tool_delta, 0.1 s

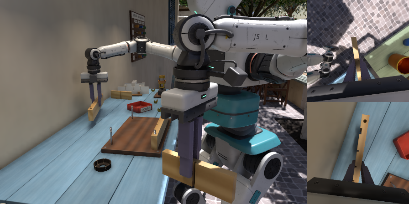R -303 328 1170, 0 100 0, 100 0 6, 22. L 69 252 413, 0 100 0, -63 0 -78, 15. Base. Camera 403, 0 26 96, 100 1 0

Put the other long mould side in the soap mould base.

R497502453500500497478 L500500500500500500485 B500500500
